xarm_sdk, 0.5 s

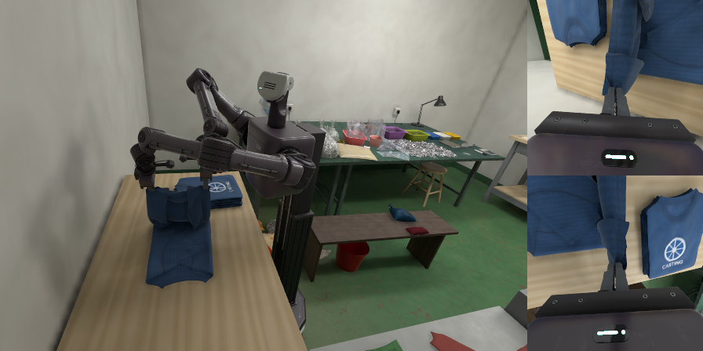R 319 -87 257, -5 -21 -98, -20 -96 21, 2. L 533 -130 257, -9 -42 -90, 19 88 -43, 2. Base. Camera 564 902 852, -41 -78 -46, -90 42 9
right.set_servo_cartesian([318.6, -87.4, 256.9, 167.9, 0.2, -11.9])
right.set_gripper_position(17)
left.set_servo_cartesian([532.5, -130.0, 257.4, -154.3, 0.1, 168.1])
left.set_gripper_position(16)
base.move(0.0, 0.0, 0.0)

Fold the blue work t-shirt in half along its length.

right.set_servo_cartesian([308.9, -105.7, 256.7, 167.6, 0.1, -15.6])
right.set_gripper_position(0)
left.set_servo_cartesian([520.6, -160.6, 257.1, -154.0, 0.1, 164.5])
left.set_gripper_position(20)
base.move(4.3, -0.6, 3.4)
